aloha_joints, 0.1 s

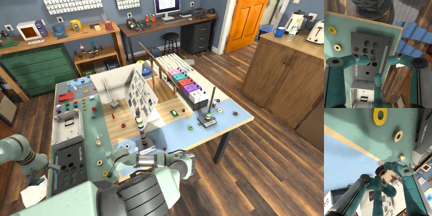R joints 24 39 -58 128 37 -92 81, 451 -139 55, 63 17 -76, 73 20 66, 35, tips 0 29 102, 22 12 148, -20 11 147. L joints 70 38 -76 116 119 -122 67, 434 159 160, -1 0 -100, -65 76 0, 44, tips 0 30 133, 26 -15 133, -26 -15 132. Torso joints 418. Base. Camera -76 -236 857, 66 -27 -70, -42 -91 -5
[1.223, 0.662, -1.319, 2.019, 2.073, -2.127, 1.171, 0.31, 0.000, 0.030, 0.133, 0.026, -0.015, 0.133, -0.026, -0.015, 0.132, 0.426, 0.688, -1.015, 2.231, 0.644, -1.609, 1.407, 0.25, 0.000, 0.029, 0.102, 0.022, 0.012, 0.148, -0.020, 0.011, 0.147, 0.418, 0.000, 0.000, 0.000]

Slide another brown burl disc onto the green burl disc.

[1.222, 0.662, -1.319, 2.019, 2.071, -2.127, 1.170, 0.31, 0.000, 0.031, 0.133, 0.026, -0.015, 0.133, -0.026, -0.015, 0.133, 0.559, 0.654, -0.953, 2.301, 0.893, -1.840, 1.487, 0.14, 0.000, 0.029, 0.102, 0.012, 0.010, 0.145, -0.010, 0.010, 0.144, 0.418, 0.000, 0.000, 0.000]
